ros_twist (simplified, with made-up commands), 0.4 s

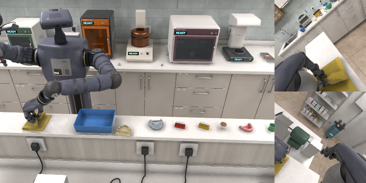R 511 -123 535, 0 0 -100, 100 0 0, 96, tips 15 -12 123, 21 106 124, 4 106 125, -13 107 122, -28 104 102. L 547 1 295, 0 -13 -99, 1 99 -13, 0, tips 17 -37 125, 22 -51 126, 8 -51 125, -13 -47 122, -28 -49 109. Camera 1392 542 1026, -83 -4 -55, -5 100 0

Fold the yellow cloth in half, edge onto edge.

right_twist: {linear: {x: 0.000, y: 0.000, z: 0.000}, angular: {x: 0.00, y: 0.00, z: 0.00}}
right_gripper: {position: 0.096}
right_thumb: {thumb_x: 0.000, thumb_y: 0.000, thumb_z: 0.000}
right_index: {index_x: 0.000, index_y: 0.000, index_z: 0.000}
right_middle: {middle_x: 0.000, middle_y: 0.000, middle_z: 0.000}
right_ring: {ring_x: 0.000, ring_y: 0.000, ring_z: 0.000}
right_little: {little_x: 0.000, little_y: 0.000, little_z: 0.000}
left_twist: {linear: {x: 0.000, y: 0.005, z: -0.012}, angular: {x: -0.01, y: 0.00, z: 0.00}}
left_gripper: {position: 0.000}
left_thumb: {thumb_x: 0.000, thumb_y: 0.000, thumb_z: 0.000}
left_index: {index_x: 0.000, index_y: 0.000, index_z: 0.000}
left_middle: {middle_x: 0.000, middle_y: 0.000, middle_z: 0.000}
left_ring: {ring_x: 0.000, ring_y: 0.000, ring_z: 0.000}
left_little: {little_x: 0.000, little_y: 0.000, little_z: 0.000}
